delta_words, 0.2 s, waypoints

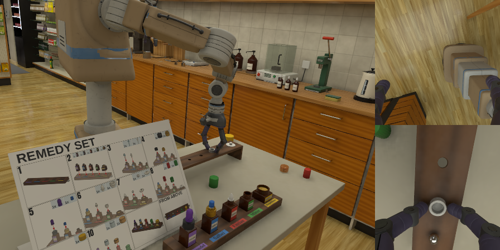R 127 466 1090, 0 100 0, -73 0 68, 26, tips 0 -21 146, 0 21 147. L -186 129 1644, 0 100 0, 47 0 -88, 126, tips 0 75 146, 0 -74 147. Base. Camera 547, 2 33 94, 100 -6 0

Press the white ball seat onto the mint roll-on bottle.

R right 0 tipaway 0 close 19t500505500i500495500 L right 0 B500500500
